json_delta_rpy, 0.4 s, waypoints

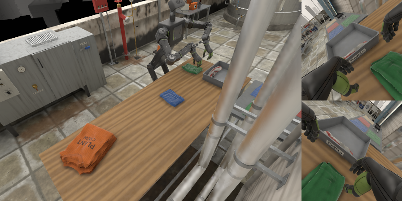R 418 -39 125, -11 7 -99, 99 4 -11, 42, tips 15 19 124, 21 75 125, 4 76 125, -12 76 122, -28 78 109. L 425 157 127, -12 -8 -99, -98 16 10, 42, tips 15 -18 124, 21 -75 125, 4 -75 125, -12 -76 122, -27 -78 109. Base. Camera 1154 -1552 1113, -51 52 -68, 74 67 -4

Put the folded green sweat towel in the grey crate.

{"right": {"position": {"x": -3.9, "y": -3.5, "z": 1.5}, "rotation": {"roll": 0.2, "pitch": -0.2, "yaw": 0.0}, "grip": 0.44, "thumb": {"thumb_x": 0.2, "thumb_y": -0.1, "thumb_z": 0.0}, "index": {"index_x": 0.0, "index_y": -0.1, "index_z": 0.0}, "middle": {"middle_x": 0.0, "middle_y": -0.1, "middle_z": 0.0}, "ring": {"ring_x": 0.0, "ring_y": 0.2, "ring_z": 0.0}, "little": {"little_x": 0.1, "little_y": 0.2, "little_z": 0.0}}, "left": {"position": {"x": -3.7, "y": -3.6, "z": 2.5}, "rotation": {"roll": 0.2, "pitch": -0.2, "yaw": -0.2}, "grip": 0.42, "thumb": {"thumb_x": 0.2, "thumb_y": 0.0, "thumb_z": 0.1}, "index": {"index_x": 0.0, "index_y": -0.1, "index_z": 0.0}, "middle": {"middle_x": 0.0, "middle_y": 0.1, "middle_z": 0.0}, "ring": {"ring_x": 0.0, "ring_y": 0.2, "ring_z": 0.0}, "little": {"little_x": 0.0, "little_y": 0.2, "little_z": 0.0}}, "base": {"forward": 12.2, "left": 10.3, "turn_left": 0.3}}
